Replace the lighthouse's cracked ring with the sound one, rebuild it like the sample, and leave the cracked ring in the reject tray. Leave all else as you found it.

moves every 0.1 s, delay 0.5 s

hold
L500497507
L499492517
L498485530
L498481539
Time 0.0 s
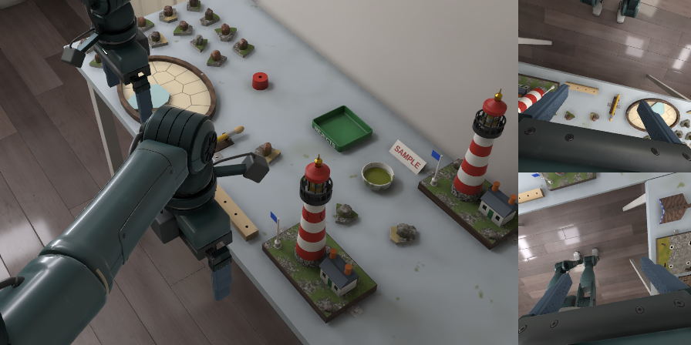C547 R478669373499600500558500419110e448607304 L443679464501600500442501581110e380630504

L498482539
L498486530
L499492518
L500496507
hold
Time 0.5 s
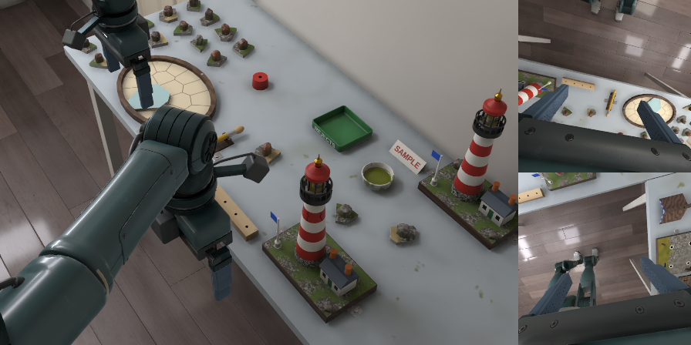C547 R478669373499600500558500419110e448607304 L442675473501600500442501581110e377630506

hold
hold
B501501497
B504504489
B509508479
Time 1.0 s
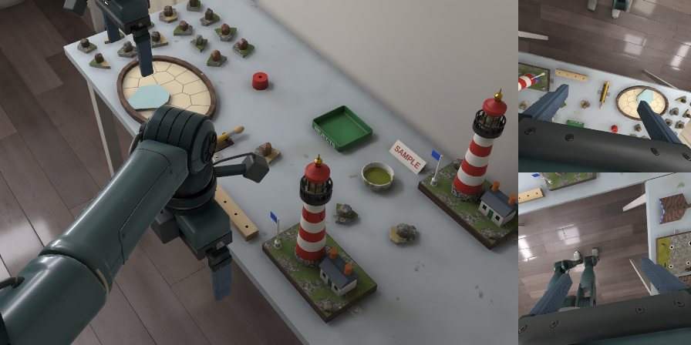C547 R478669373499600500558500419110e448607304 L441670484501600500442501581110e372628509

B514511468
B518515457
B521518447
B525521439
B529523432
B531524427
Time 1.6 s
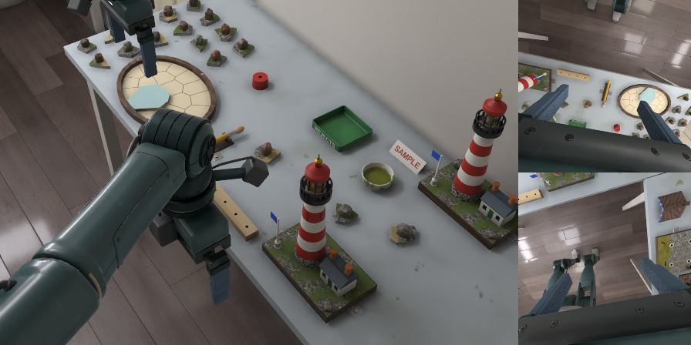C547 R477669371500600500556500417110e446607304 L445670483501600500444501583110e376628510

B533526422
B534526420
B535527417
B535527417
B534527419
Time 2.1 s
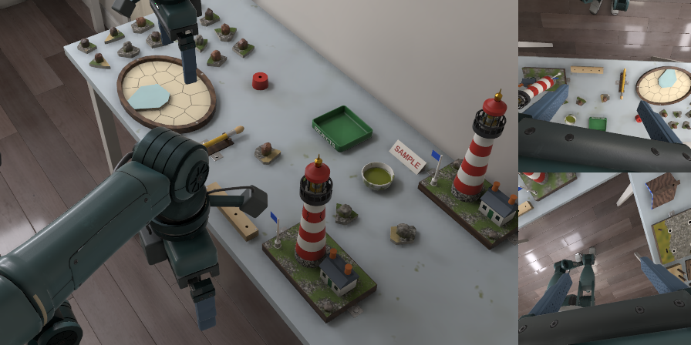C547 R476669363500600500539500408110e432607303 L466670479501600500461501592110e404628519

B533526423
B531524427
B528522434
B525520440
B520517450
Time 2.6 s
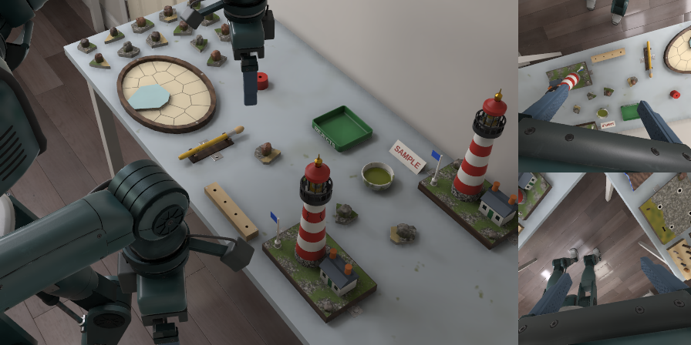C547 R472669352500600500513500401110e411607306 L493670467500600499487501599110e448628521

B517514458
B512511469
B508508479
B504504490
hold
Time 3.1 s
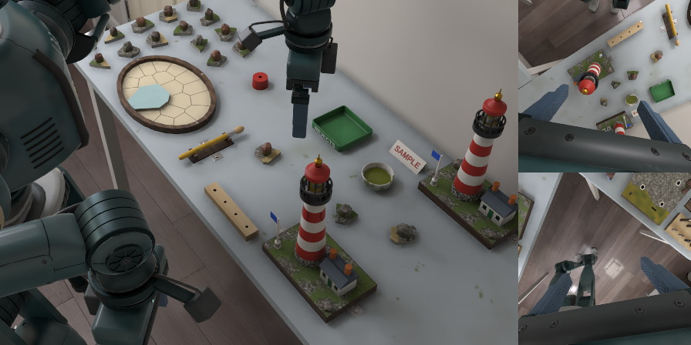C547 R465669342500600500484500401110e395607314 L518670447500600499516501599110e486628513

hold
L499500499500495500460
L498501500500490500460
L498504500500486500460
L498509500501483500460
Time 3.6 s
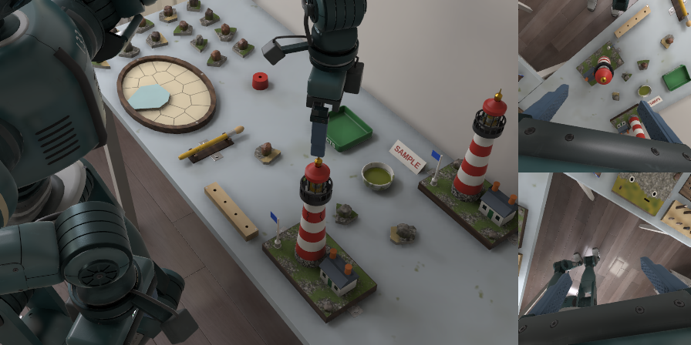C547 R461669340500600500474500403110e389607319 L525670438500600499526501597110e500628507

L498524499501483500467
L498540499500486500500
L499549500500492500500
L499547500
L499537500
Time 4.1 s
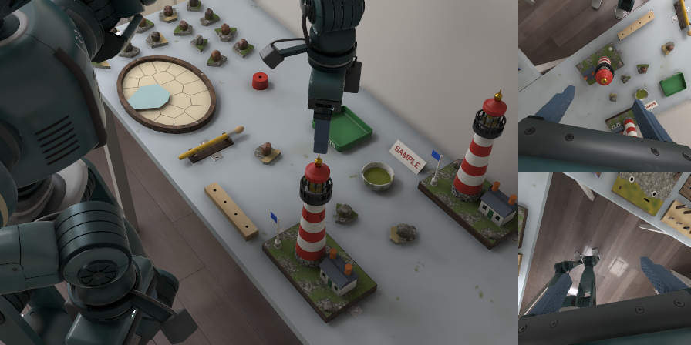C547 R461669339500600500474500403110e389607319 L524670438500600499514501599087e500628507

L500526500
L500513500
hold
hold
hold
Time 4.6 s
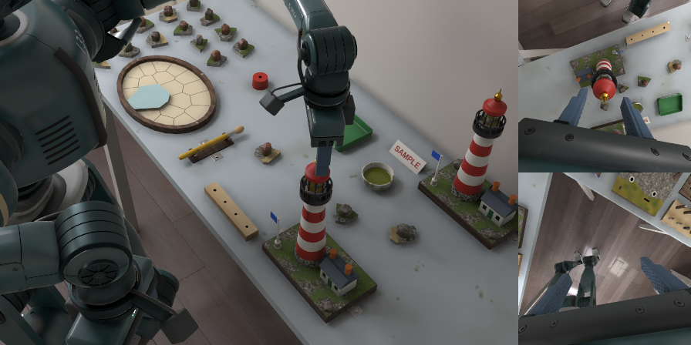C547 R461669340500600500474500403110e389607319 L523689438500600500494500600054e501637508

hold
hold
L501500500
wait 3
L499501499500500500482
hold
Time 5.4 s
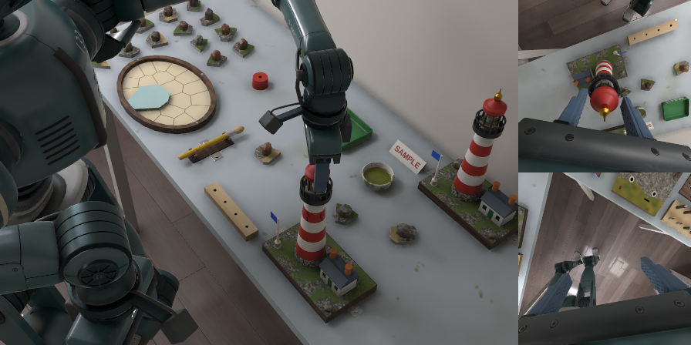C547 R461669339500600500474500403110e389607319 L523697438500600500494500600054e502640509

hold
hold
hold
L500499500500500500495
L500495500
L500488502
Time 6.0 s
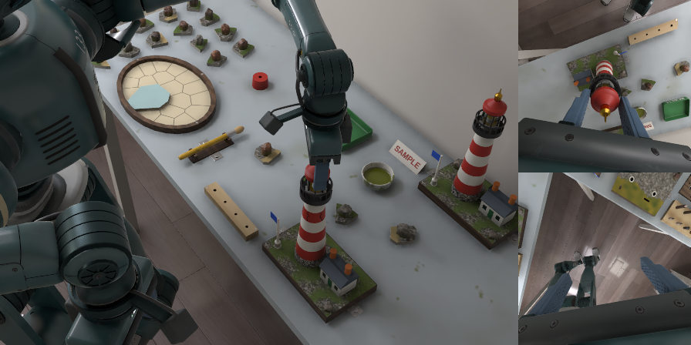C547 R461669339500600500474500403110e389607319 L523697437500600500494500600042e502640508

L502481508500497500500e497489507
L505480517500494500500e495488514
L510492531500490500500e493495525
L513509542500487501500
L514521547500486501500
L513526546500486500500
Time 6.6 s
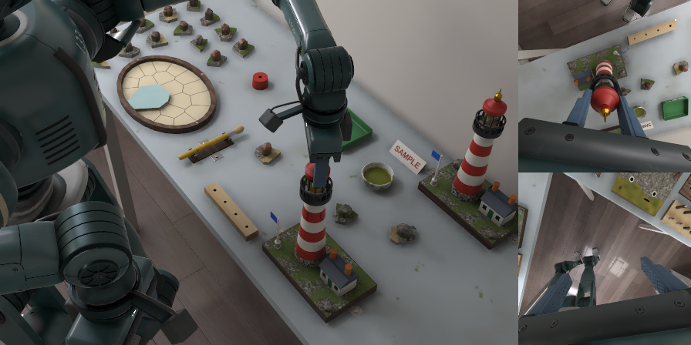C547 R461669339500600500474500403110e389607319 L523695438500600500494500600041e502639509

L513528544500486499500
L512531543500486500500
L512533541500487500500
L513536540501487500500
L511537537501488500500
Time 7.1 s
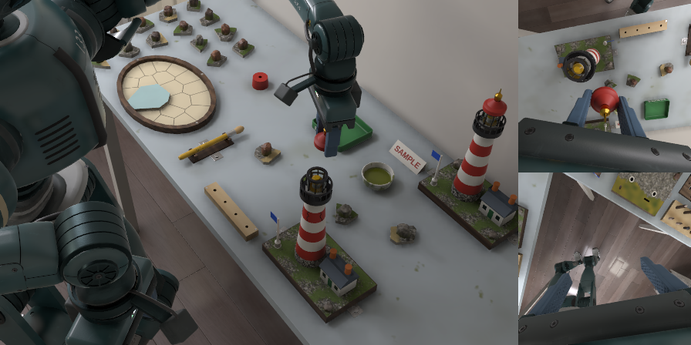C547 R461669339500600500474500403110e389607319 L528694454499600500476500597041e498639522

L510539535500489500500e491512514
L510541532500490499500e492511511
L509544529500491500500
L507547524500492500500
L506548520500493500500
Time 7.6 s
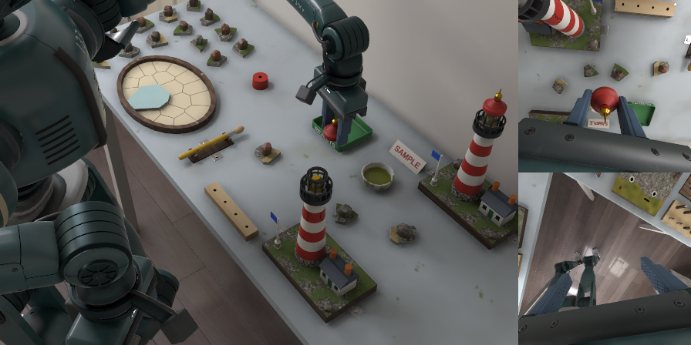C547 R461669340500600500474500403110e389607319 L534711477500600500453500588041e491647536

L504549515500495499500
L503548511500497499500
L502540506
L501528502500499500500
L500517500
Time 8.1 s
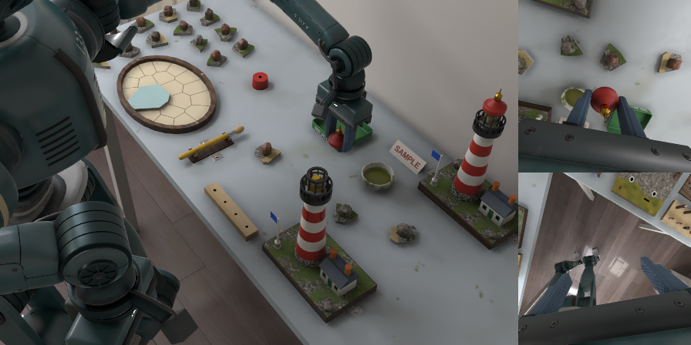C547 R461669339500600500474500403110e389607319 L539733493499600500438499578041e488654541

L500510499
L500506500
L500504500
L500502500
hold
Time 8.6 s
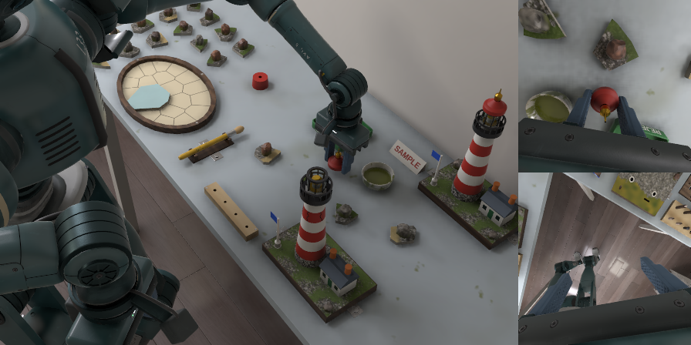C547 R461669339500600500474500403110e389607319 L541755498500600500434500575041e489664537

hold
L500500500
hold
hold
hold
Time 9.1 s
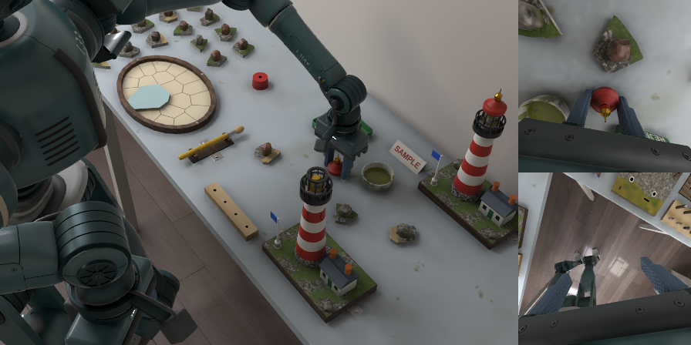C547 R461669339500600500474500403110e389607319 L541758498500600500433500575041e489666536

L500500500500500500514
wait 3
L500497500
L500488500
L500475500
L501461500
L500453497
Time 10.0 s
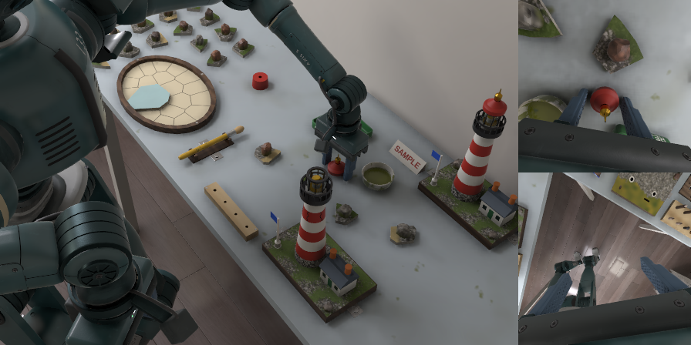C547 R461669339500600500474500403110e389607319 L541758498500600500433500575055e489666536

L497450490
L494450482500500500494
L492453473
L490458467
L489461462e511484487
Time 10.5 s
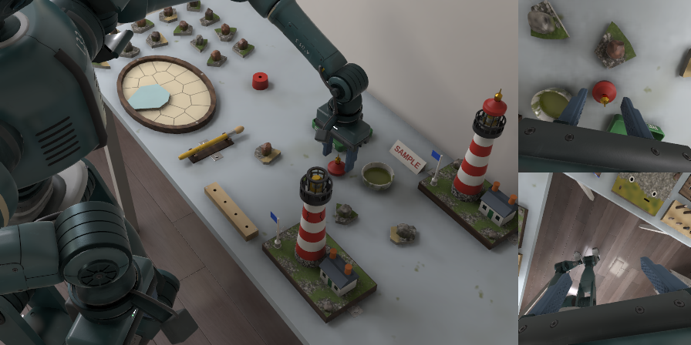C547 R461669339500600500474500403110e389607319 L541749498500600500433500575055e488661539

L488464460e512485483
L488465459e513486480
L487466458e513487478
L488466458e513484475
L487466458
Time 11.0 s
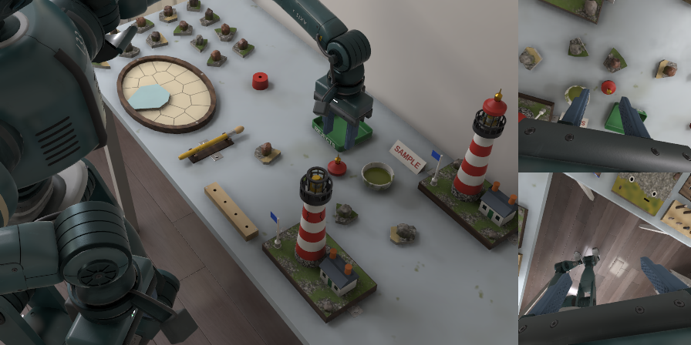C547 R461669339500600500474500403110e389607319 L537724487500600500433500575049e488652541

L487466457
L487469457
L487472456
L488482458
L491500468
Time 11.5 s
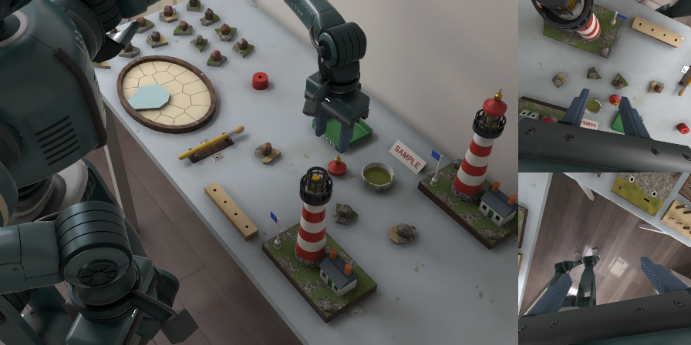C547 R461669339500600500474500403110e389607319 L531705466500600500433500575049e495644530

L493517479
L497527490
L499525497
L500515501
L500505501
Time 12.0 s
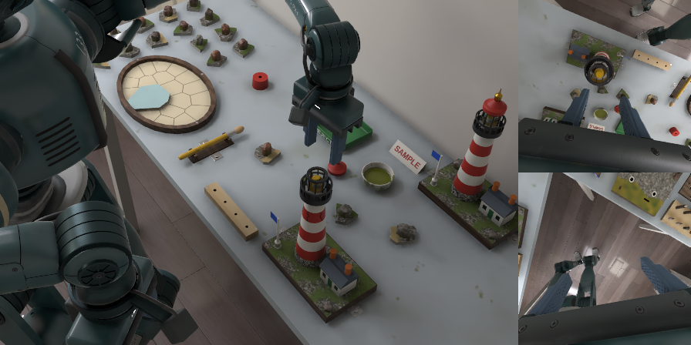C547 R461669339500600500474500403110e389607319 L525690443500600500433500575049e500637513

hold
hold
L501499500500500500484
hold
L500500500
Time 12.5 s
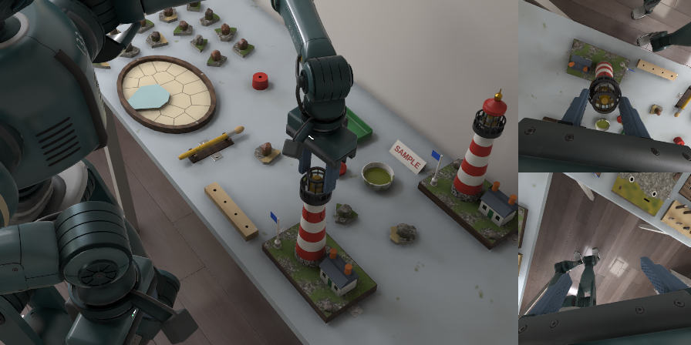C547 R461669339500600500474500403110e389607319 L523700437500600500433500575049e502642509

hold
hold
hold
L500501500500500500497
L500501500500500500497
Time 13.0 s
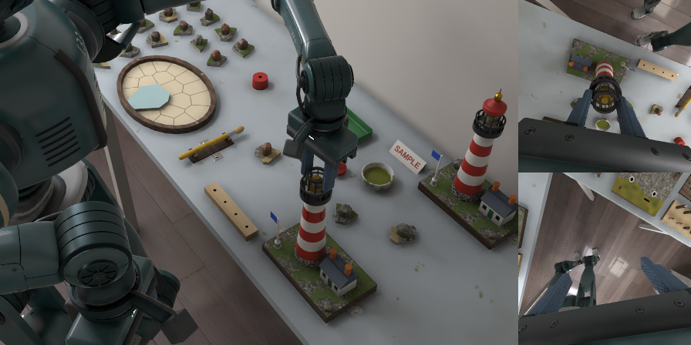C547 R461669339500600500474500403110e389607319 L523700438500600500433500575036e502642509

L500501500500500500497
L500501500500500500497
L500498500500500500497
L500491500500500500497
L500481500500500500497
L500473500500500500497
L500470502500499500497
L500473509500495500497e496484507
L500483518500490500497
L500498527500485500500
L499512532501482500500
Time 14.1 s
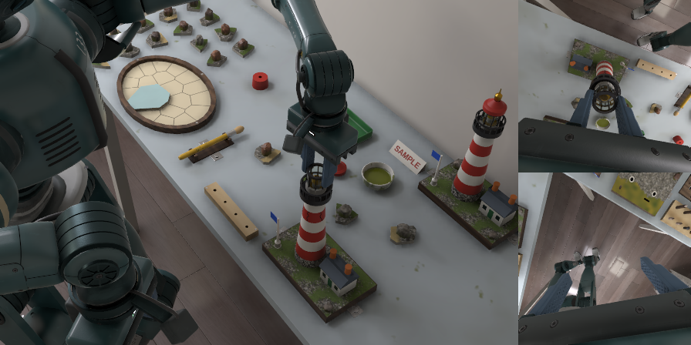C547 R461669339500600500474500403110e389607319 L523697437500600500433500575035e502640509

L499520533501481500500
L499524533500481500500
L500527534500481500500
L500528534500481500500
L499528533500481500500
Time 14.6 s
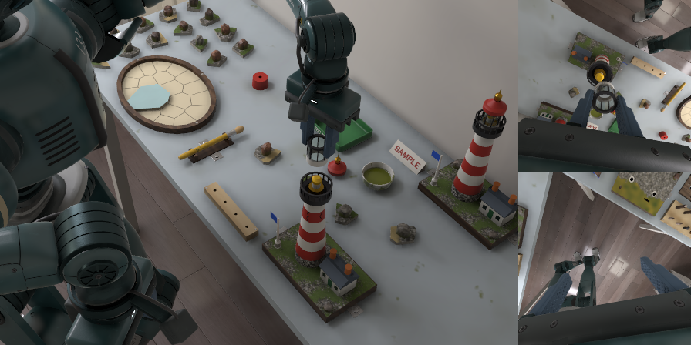C547 R461669339500600500474500403110e389607319 L523686444500600499424500565035e499635515

L499529534500480500500
L499529534500480500500
L499529533500481500500
L499530533501481500500
L499533534501481500500e484508519
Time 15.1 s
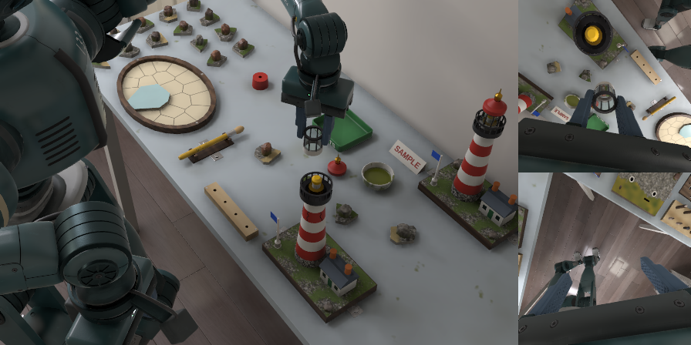C547 R461669339500600500474500403110e389607319 L522698462500600500407500535035e494641530

L499535533500481500500
L500537533500481500500
L500541533500481500500
L499544530500483499500
L499547526500485499500
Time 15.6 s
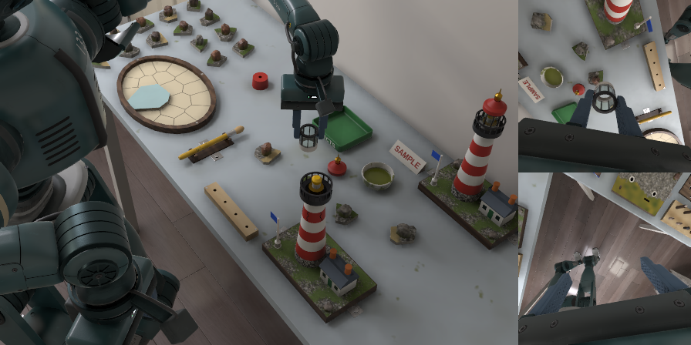C547 R461669339500600500474500403110e389607319 L522714480500600500400500500035e486648544

L499544520500489500500
L500535512500493500500
L500525505500497500497
L500514500500499499497
L500508500500500500497
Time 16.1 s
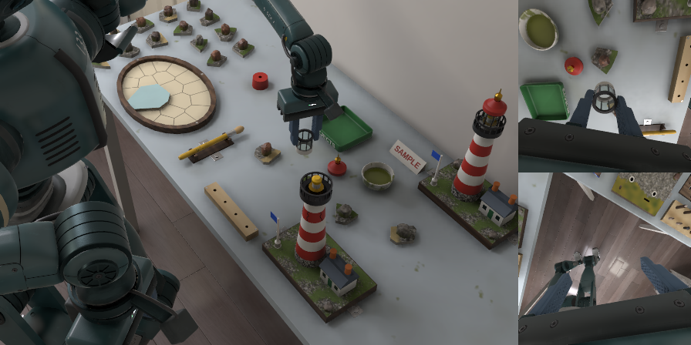C547 R461669339500600500474500403110e389607319 L521735497500600500406500467035e478654551

L500506499500500500497
L500504500500500500497
L500502500
hold
hold
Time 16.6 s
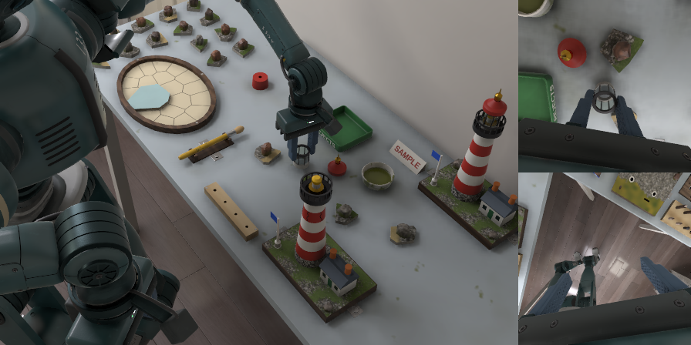C547 R461669339500600500474500403110e389607319 L521751503500600500410500456035e478659551

L500500500500500500497
L500500500500500500497
hold
hold
L500500500500500500513
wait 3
L500497500
L500485500
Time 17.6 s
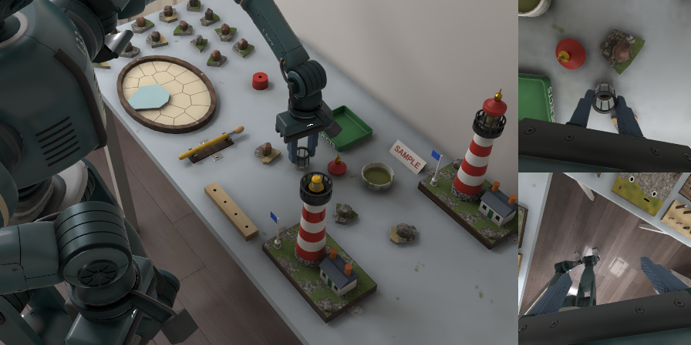C547 R461669339500600500474500403110e389607319 L521752503500600500410500456035e479660550

L500471499500501500520
L500458492
L500452485500500500500
L501452475
L501456467
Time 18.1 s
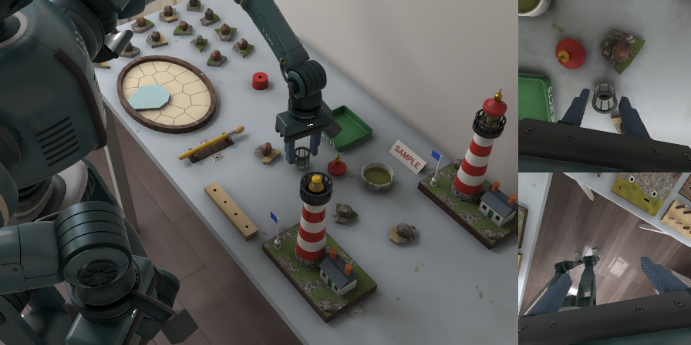C547 R461669339500600500474500403110e389607319 L521752503500600500410500456048e478660551

L501460460e520487482
L501464457
L501467455
L501469453
L501470452
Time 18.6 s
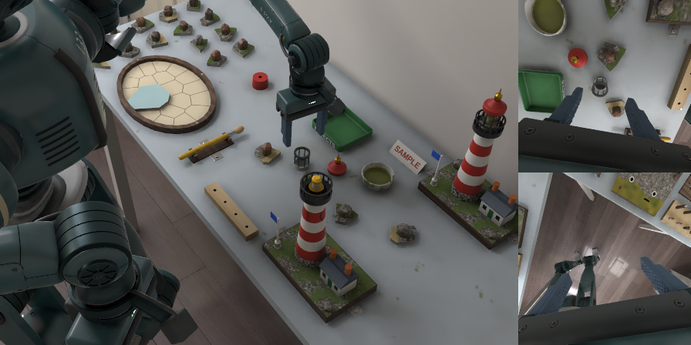C547 R461669339500600500474500403110e389607319 L521732497500600500410500456068e477654552

L501472452
L501472451
L501474452e518484459
L502474452
L501478455
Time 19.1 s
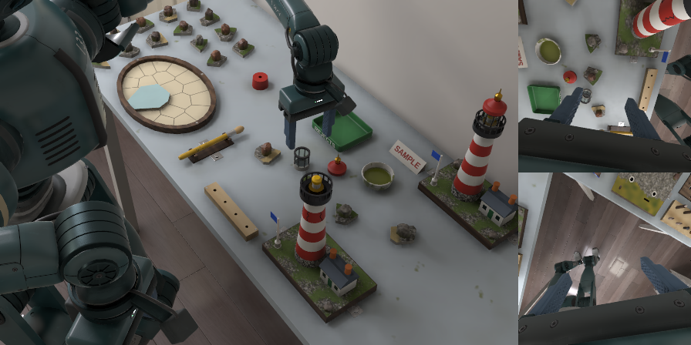C547 R461669339500600500474500403110e389607319 L522714477500600500410500456068e489648540

L501488464
L501501475
L500515488
L500525497
L500525500
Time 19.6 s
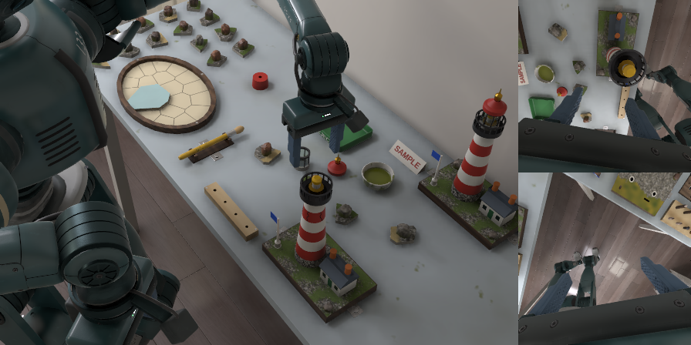C547 R461669339500600500474500403110e389607319 L523698449500600500410500456068e499641519

L500519500
L500509500
L500503500
hold
L500500500
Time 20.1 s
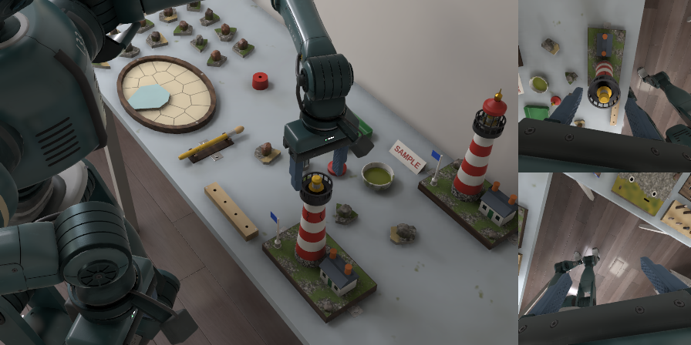C547 R461669339500600500474500403110e389607319 L523700437500600500410500456068e502642508

L500500500500500500483
hold
L500500501
hold
hold
hold
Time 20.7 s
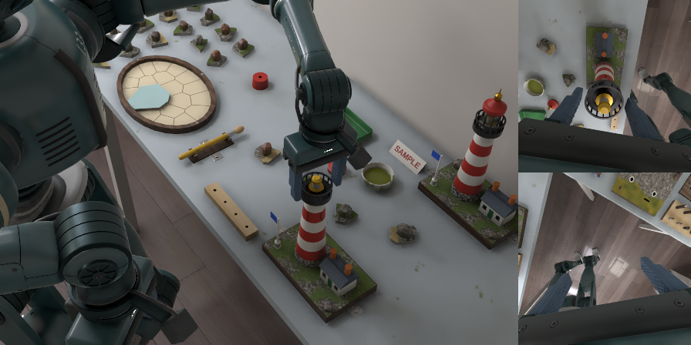C547 R461669339500600500474500403110e389607319 L523706437500600500410500456068e502645508

L500498500
L500491500
L500483500
L500474500
L499468502
L496468509501503500500
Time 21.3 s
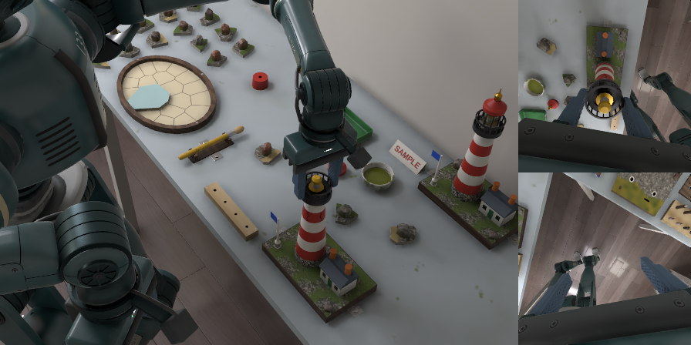C547 R461669339500600500474500403110e389607319 L523706438500600500410500456055e502645509

L491475517500506500500
L484493529500511500500
L479511538500514501500
L478525541500514501500
L479532538500514500500e484513539
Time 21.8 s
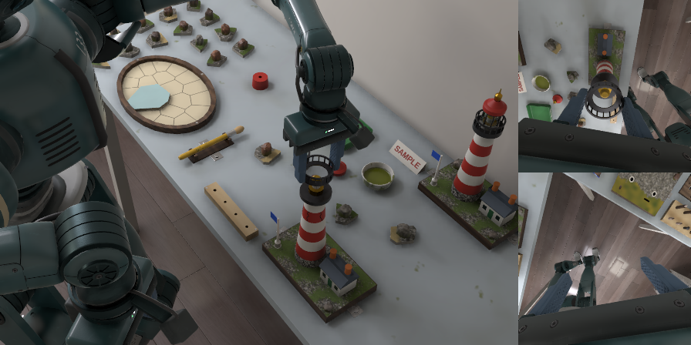C547 R461669339500600500474500403110e389607319 L523695438500600500410500456055e502640509

L480537535500513500500
L481540533501512501500
L483544530501511501500
L486547526500510500500
L489549521499507500500
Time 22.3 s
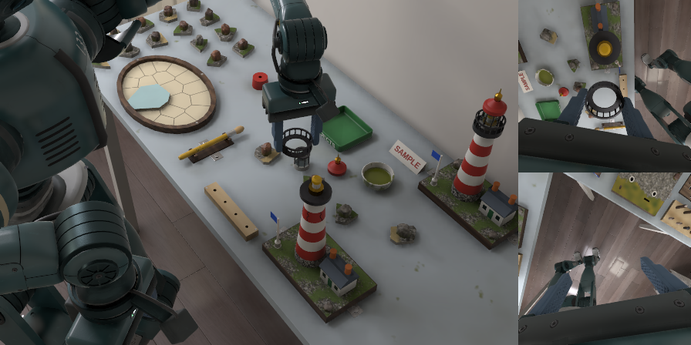C547 R461669340500600500474500403110e389607319 L513696455500600499403500476055e497641525

L490552518500506500500
L492552514500505500500e495516504
L494552510500504500500
L496552507
L497549504500502500500
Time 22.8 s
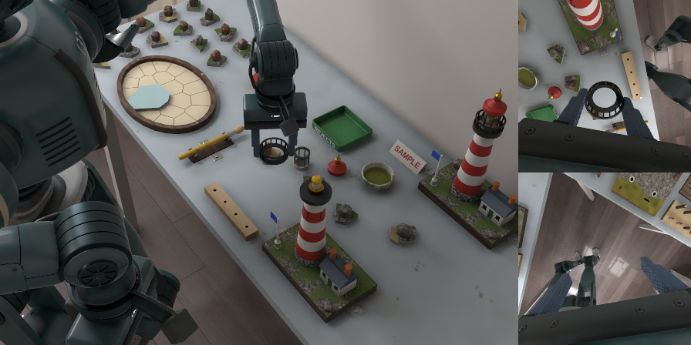C547 R461669339500600500474500403110e389607319 L504719470500600500400500497055e488650541

L498540502
L499527501
L500516500
L500510500
L500506500
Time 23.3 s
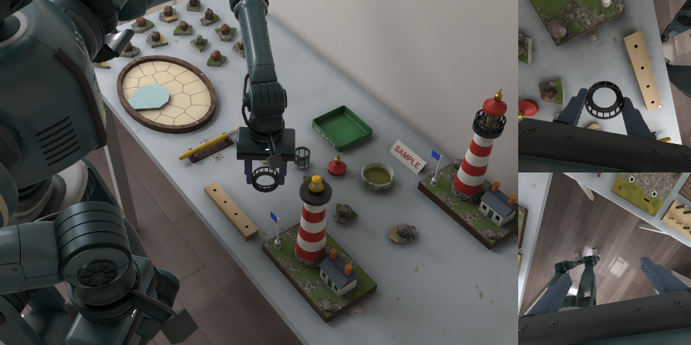C547 R461669339500600500474500403110e389607319 L501746477499600500400499504055e485660543

L500504500
L500502500
hold
hold
L500500500
